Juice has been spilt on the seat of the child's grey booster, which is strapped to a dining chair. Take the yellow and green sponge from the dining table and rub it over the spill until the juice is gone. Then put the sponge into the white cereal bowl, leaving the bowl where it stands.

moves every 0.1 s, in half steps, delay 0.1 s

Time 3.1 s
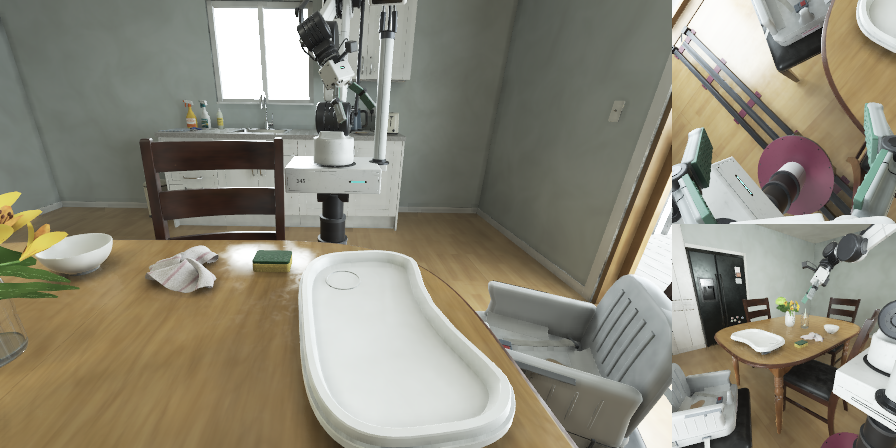C522 R510508480551584484439522424126e496408606

hold
R493504492498500501500
R481512482495500504494
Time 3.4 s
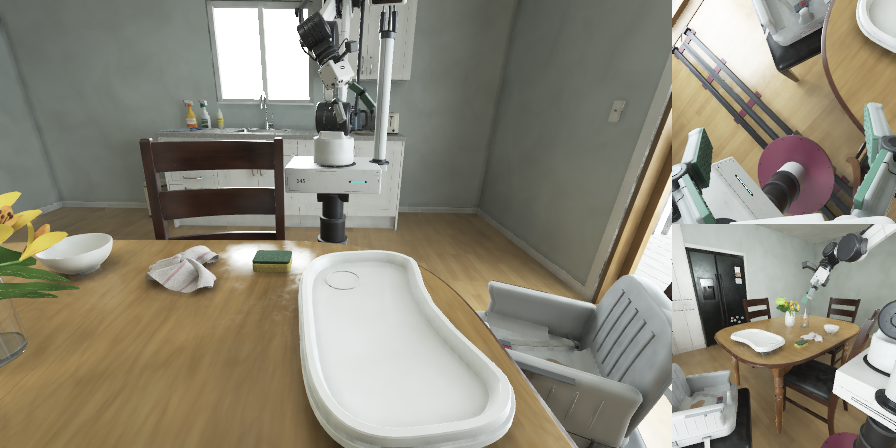C522 R510508480551584484439522424126e496408606

R460524458485498513500
R435538432467496526486
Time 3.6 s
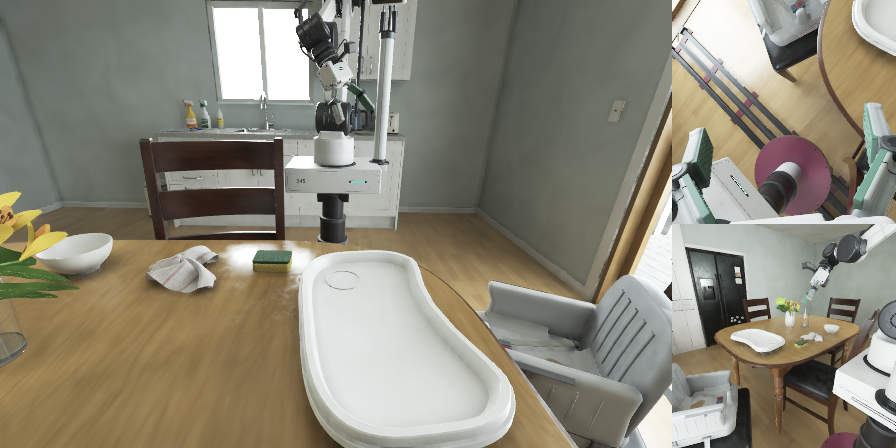C522 R508509478550585482439520423122e496408604

R417550414453490546500
R407556406446486566489
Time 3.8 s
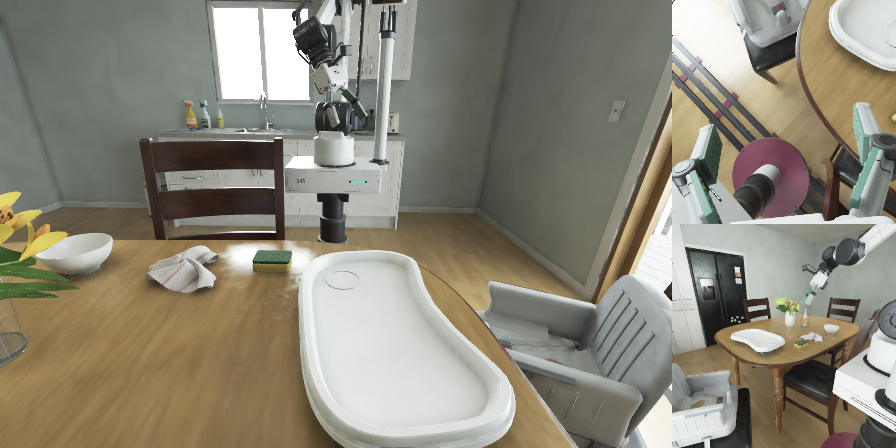C522 R502513472543586474439507421112e496407601

R403556401455480579500
R399556400470476587491
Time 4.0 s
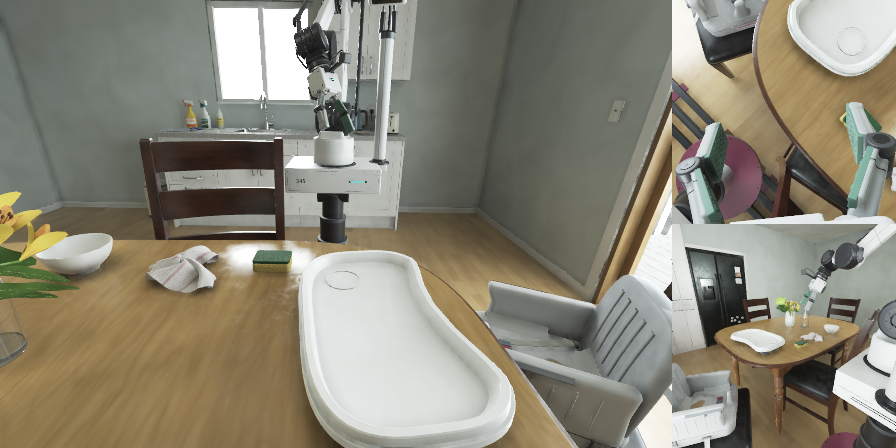C522 R494518464526589462444481419103e496406597

R398558398491474590500
R399560402510474590500
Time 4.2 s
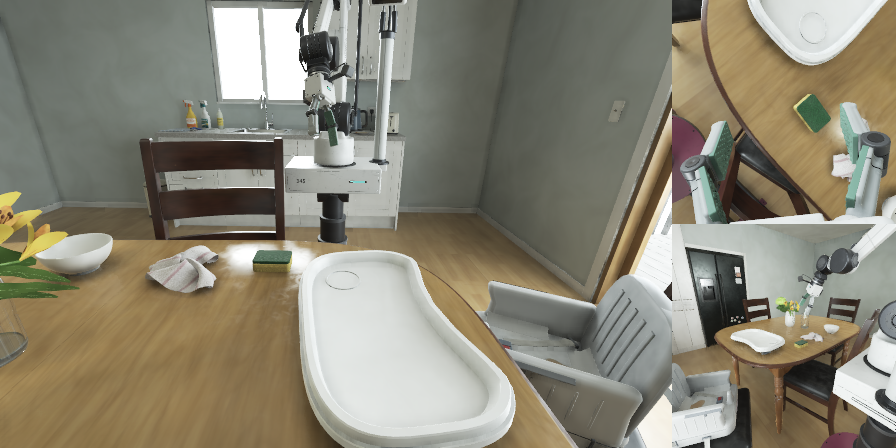C522 R485524455506590456458462417096e494405591

R408560413529476581500
R423564427546478568500
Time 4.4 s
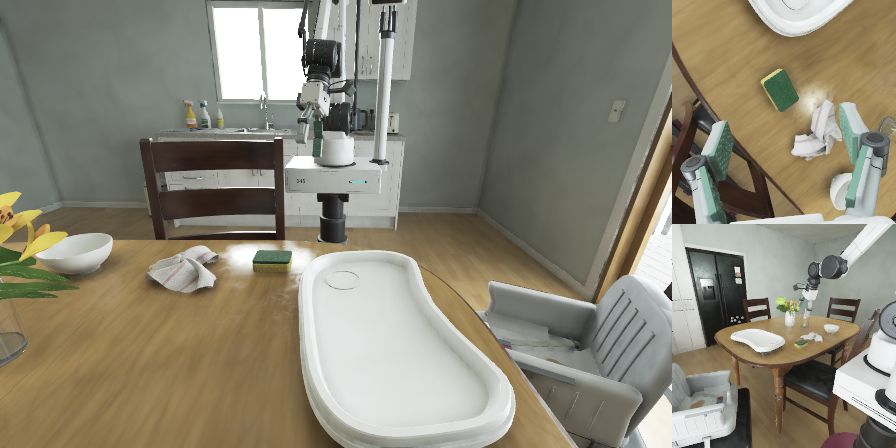C522 R475529446485590459476457413096e492403577

R435568440559482555500
R446580454562488541500
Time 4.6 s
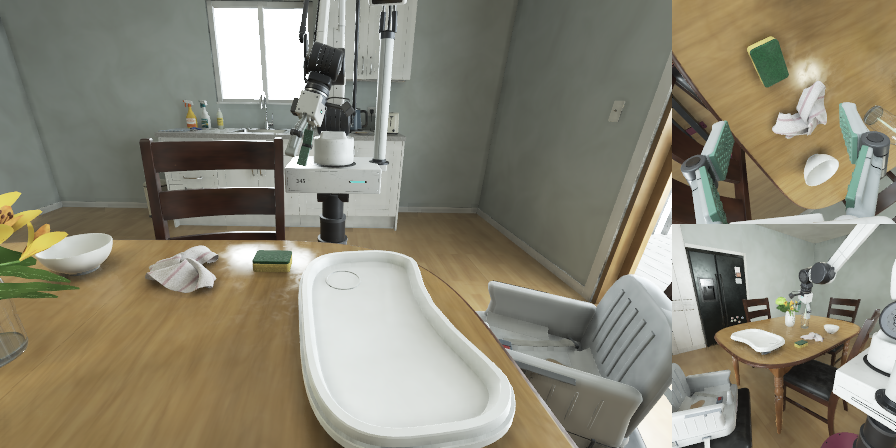C522 R469535440469591471490467406096e491404560

R457594463560492530500
R472588477544496517500
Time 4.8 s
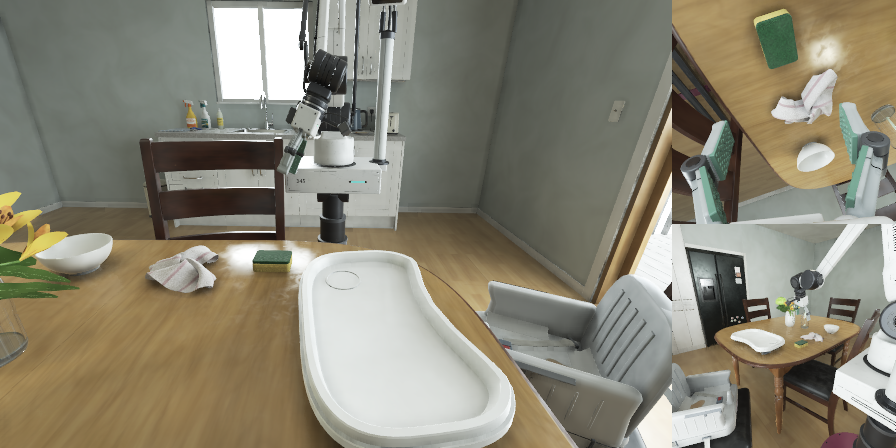C522 R464542436459590488497485401096e491408543

R485572486
R495542497508502503500
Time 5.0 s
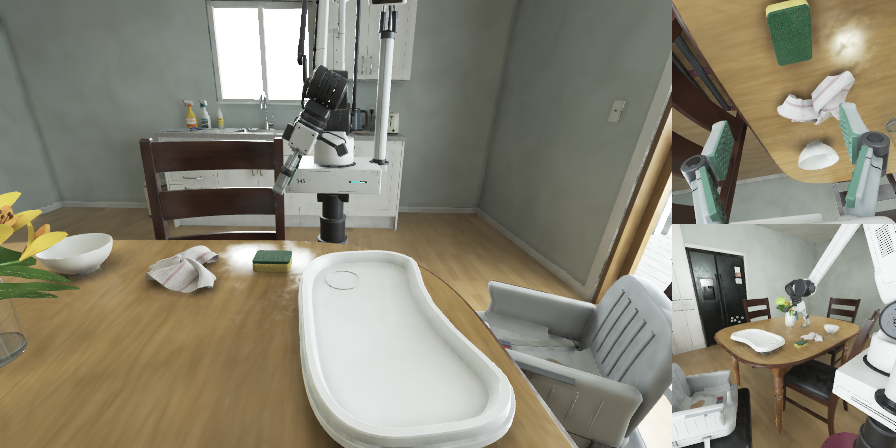C522 R461550434455589499498498400096e491414527

hold
hold
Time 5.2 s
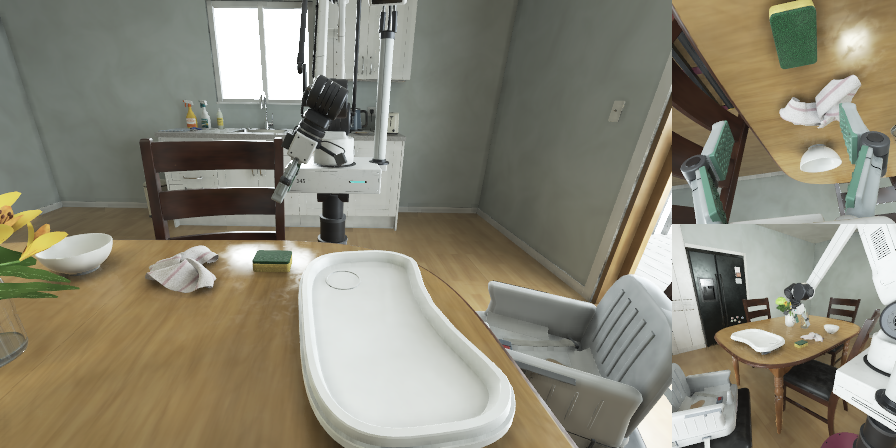C522 R461554434454589501498499400096e491417522

hold
hold
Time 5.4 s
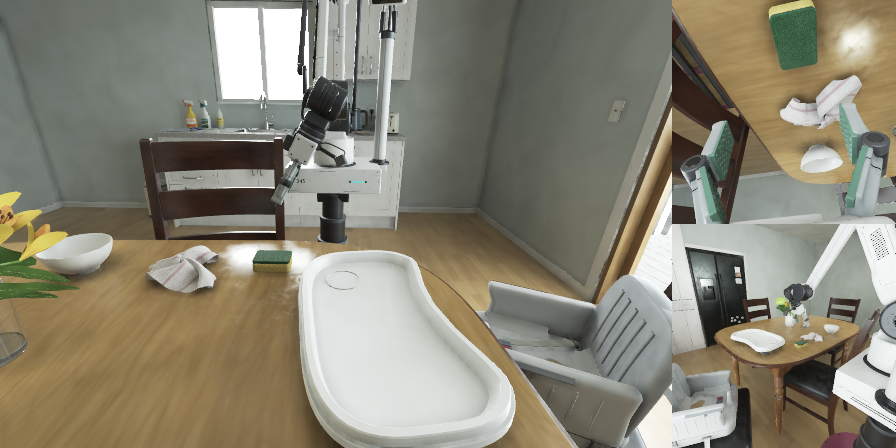C522 R461554434454589501497500400096e491417521

R500506500e500506500
R500520500e500520500
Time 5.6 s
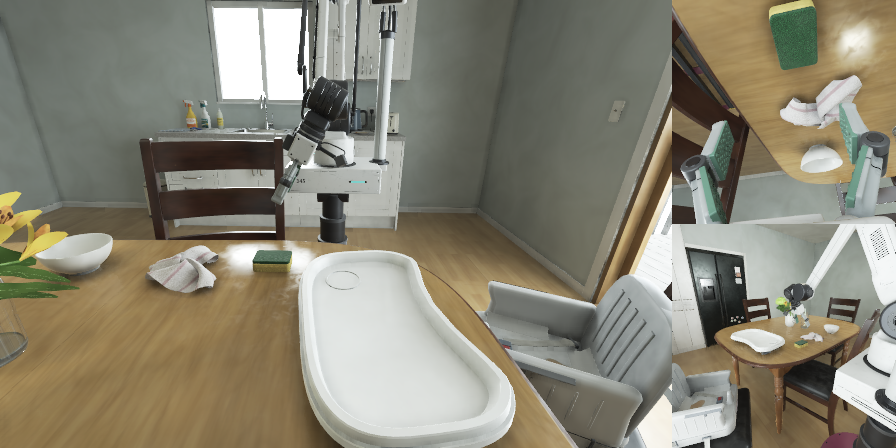C522 R461554434454589501497500400096e491417521

R500538500e500536500
R500552500e500548494
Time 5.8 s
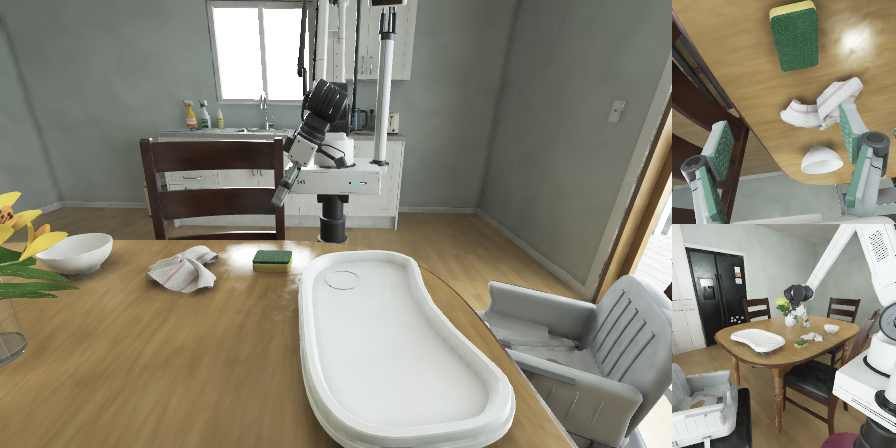C522 R461556434454589501497500400096e491418521

R500560500e499554493
R500556500e499554496
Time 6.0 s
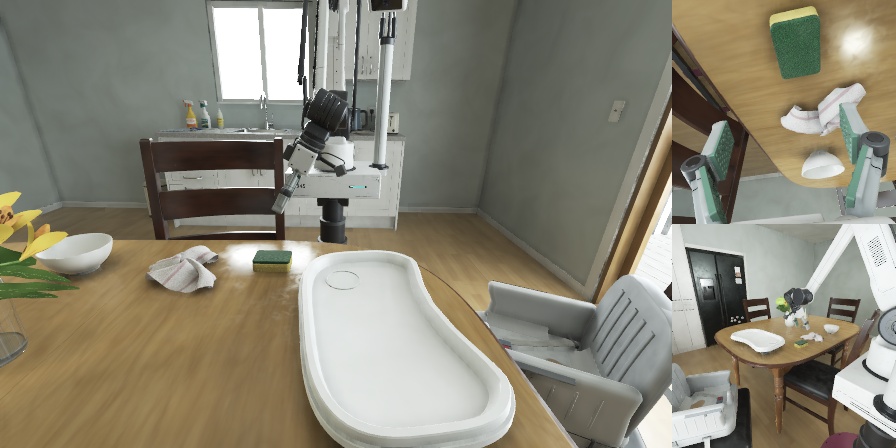C522 R461561434454589501497500400096e491422520

R500554500e499552498
R500548500e500550500
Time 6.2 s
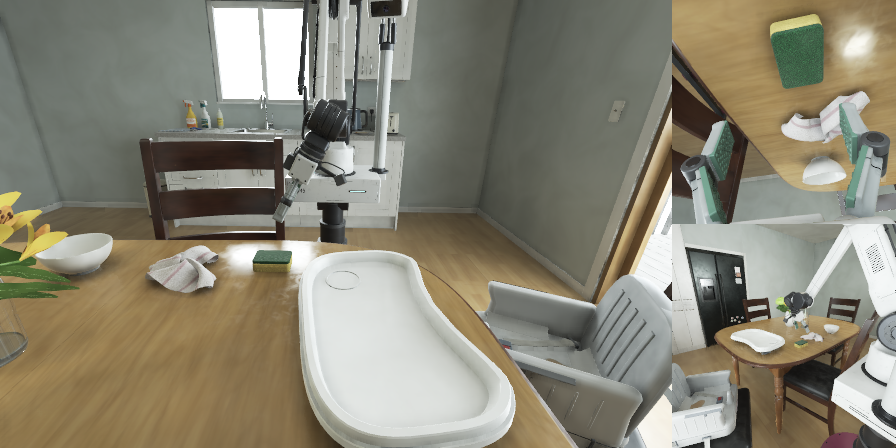C522 R461567434454589501497500400096e491427520

R500550500e500550500
R500550500e500550500
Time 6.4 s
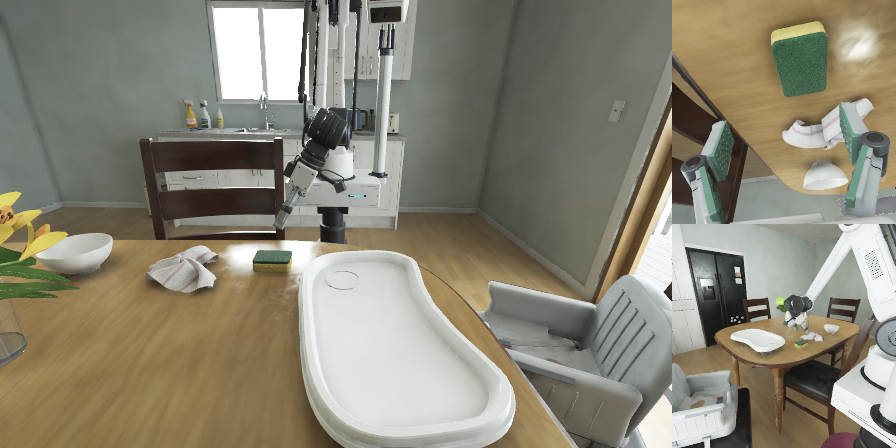C522 R461571434454589501497500400096e491432520

R500550500e500550500
R500542500e500546506
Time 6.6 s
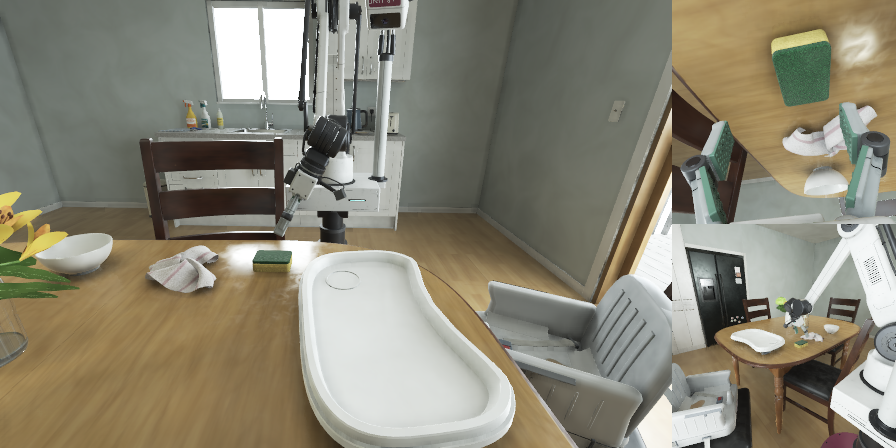C522 R461576434454589501497500400096e491436520

R500528500e501536510
hold
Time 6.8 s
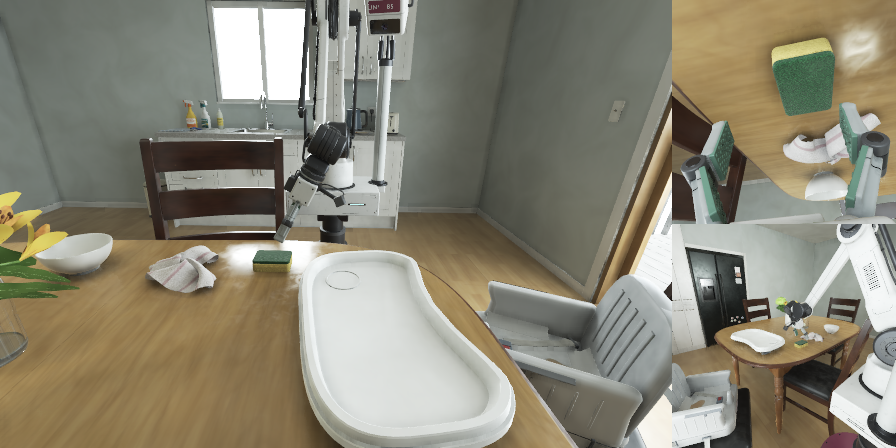C522 R461580434454589501497500400096e491441520

hold
hold
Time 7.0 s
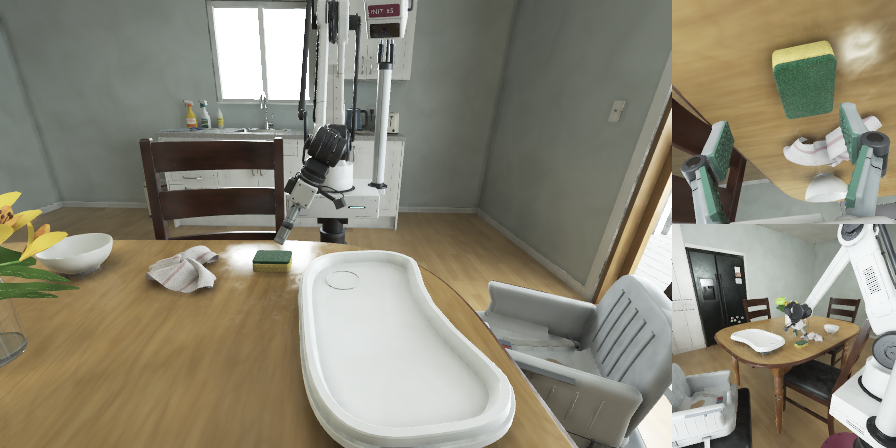C522 R461580434454589501497500400096e491443521

hold
hold
